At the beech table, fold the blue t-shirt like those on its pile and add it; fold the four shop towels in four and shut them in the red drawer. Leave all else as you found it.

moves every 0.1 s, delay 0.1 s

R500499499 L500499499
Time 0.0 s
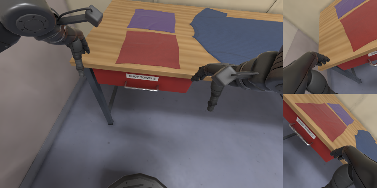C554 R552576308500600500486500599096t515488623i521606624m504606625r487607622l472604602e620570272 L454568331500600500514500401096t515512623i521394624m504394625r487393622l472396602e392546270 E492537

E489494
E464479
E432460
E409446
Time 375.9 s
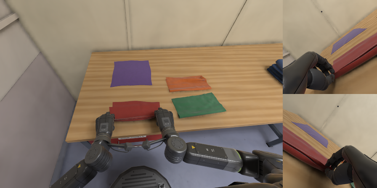C550 R521642329493583555491445583000t516544622i522557626m504557625r487552622l472554609e604612266 L462642322494584554509554417000t517454622i522440626m504442624r487446622l472444609e408625224 E494549

Rt499500500i499496499m500500499r500505500l500505500 Lt499503500i499505498m501500500r500495500l500496500
R500499500t499490502i499502500m500504501r500509500l501506499 L500500499t498511502i499500500m500498501r500493500l500493500
R500499499i500501500m500503501r500506500l500506500 L499500498t498512502m500498501
R501499498499500500500t499484502i500508500m500508501r500509500l500507500 L499499497499500500500t498515502i500493501m500493501r500493500l500493500
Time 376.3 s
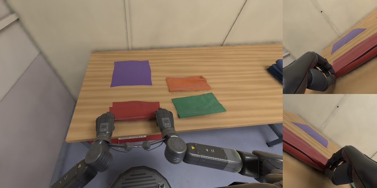C550 R521642328493583555491445583000t515542623i521557626m504557625r487556621l472557609e604612266 L462642322494584554509554417002t516458623i521442625m504442625r487442622l472440609e408626224 E494549

R503498497498500500500t500495501i500503500m500502500r500502500l500504500 L498497497498500500500t500506501i500497500m500497500r500497500l500498500
R507491497495500499500t500493500i500506500m500506500r500506500l500507500 L494491496496500500500t500508500i500493500m500493500r500493500l500494500
R510485497493500499500t500498500i500501500m500501500r500501500l500503500 L490485496493500499500t500503500i500498500m500499500r500498500l500498500e489495508
R508480500491500499500t500493500i500507500m500507500r500507500l500508500 L491480499491500499500t500507500i500493500m500494500r500493500l500493500e490496515
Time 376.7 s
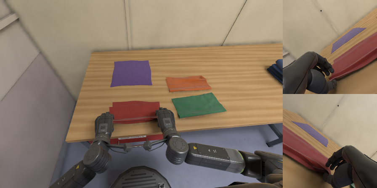C550 R523641327494585552491447585017t515531625i521562626m504563625r487563622l473564609e606611265 L461641320494585552509552415019t515470624i521437625m504436625r487436622l472435609e407625223 E494549

R505479504490500499500t500499500i500501500m500501500r500502500l500502500 L493479503490500499500t500502500i500498500m500498500r500498500l500498500e496498522
R502479510489500498500t500494500i500506500m500506500r500506500l500506500 L495479509489500499500t500505500i500494500m500494500r500494500l500494500e502500529
R502479516489500498500t500499500i500501500m500501500r500501500l500501500 L496479515489500499500t500501500i500498500m500498500r500498500l500498500e505501536
R500479521489500499500t500494500i500507500m500506500r500506500l500506500 L496479522489500499500t500505500i500495500m500495500r500495500l500495500e508499542
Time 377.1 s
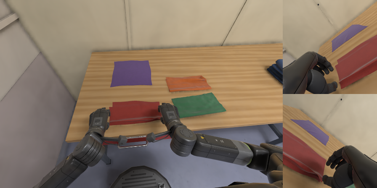C550 R525633328495591541491459591026t515526625i521567626m504567626r487568622l472570609e608607271 L458633321496592540510540409029t515475624i521431626m504431625r487431622l472429609e404624231 E494549

R499478526488500499500t500499500i500501500m500501500r500501500l500501500 L496479527488500499500t500502500i500499500m500498500r500498500l500498500e510497547
R498478531489500499500t500494500i500506500m500506500r500506500l500506500 L496479531489500499500t500505500i500496500m500496500r500496500l500495500e511494549
R497479533490500499500t500499500i500501500m500501500r500501500l500501500 L495480532490500499500t500502500i500498500m500498500r500499500l500498500
R497482530491500499500t500495500i500504500m500504500r500504500l500504500 L496482530491500499500t500503500i500497500m500497500r500497500l500497500
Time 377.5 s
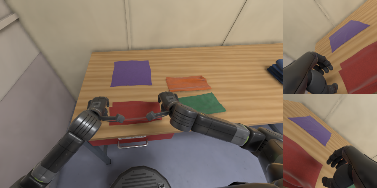C550 R525625337497597526490474596034t515522625i521572626m504572626r487572622l472574609e604602282 L457625330497597525510525404037t515479624i521427626m504427625r487426622l472425609e408623249 E494549

R497484525493500499500t500499500i500501500m500501500r500501500l500501500 L497484526493500499500
R498489517495500499500t500497500i500503500m500503500r500503500l500503500 L498489518495500499500t500502500i500498500m500498500l500498500
R498493511 L498492511
R499496505499500500500
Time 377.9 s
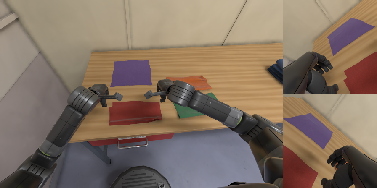C550 R524619347498599515490485598041t515519625i521575626m504575626r487575622l472577609e599598290 L456619340499599515510515402042t514482624i521424626m504424625r487424622l472422609e412619263 E494549

hold
R500498499
hold
hold
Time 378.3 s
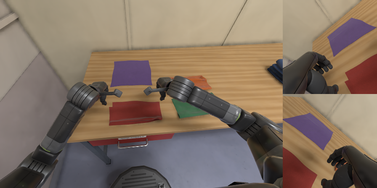C550 R524618348498599514490486598044t514518625i521576626m504576626r487577622l472579609e599598292 L455618341499599514510514402044t514482624i521424626m504424625r487424622l472421609e412618264 E494549

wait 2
R500500498
L500499498
R500499498
hold
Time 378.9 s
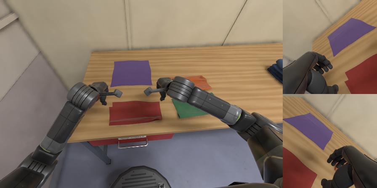C550 R524618348498599514490486598044t514518625i521576626m504576626r487577622l472579609e599598291 L455618341499599514510514402044t514482624i521424626m504424625r487424622l472421609e412618264 E494549

hold
hold
L501505501499500500500
L503511503498500500500t501499500i500501500m500501500r500501500l500501500
L507519504497500500500
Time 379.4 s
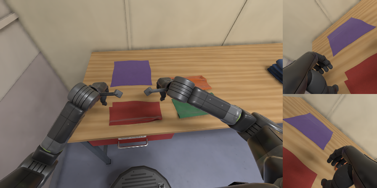C550 R524618348498599514490486598044t514518625i521576626m504576626r487577622l472579609e599598291 L456620341499599513510513401044t514482624i521424626m504424625r487424622l472421609e412618264 E494549

L509525505496500500500l500502500
L510530506496500499500t500495500i500503500m500501500
L510531507496500499500t500499500i500502500m500502500r500501500
L510530507496500499500t500496500i500503500
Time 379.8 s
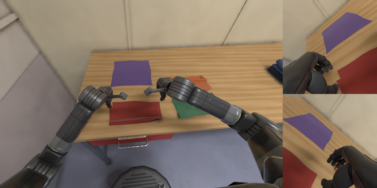C550 R524618348498599514490486598044t514518625i521576626m504576626r487577622l472579609e599598291 L459630343499600508510508401039t515479624i521426626m504425625r487424622l472423609e415620263 E494549

L509529506496500500500t500501500i500501500m500501500r500502500l500501500
L508523504497500500500
L505515502498500500500
L502506501
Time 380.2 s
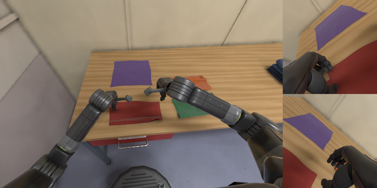C550 R524618348498599514490486598044t514518625i521576626m504576626r487577622l472579609e599598291 L463641346500600502510502401038t515479624i521427626m504426625r487426622l472424609e419622263 E494549

hold
hold
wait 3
L500501499
L500502499
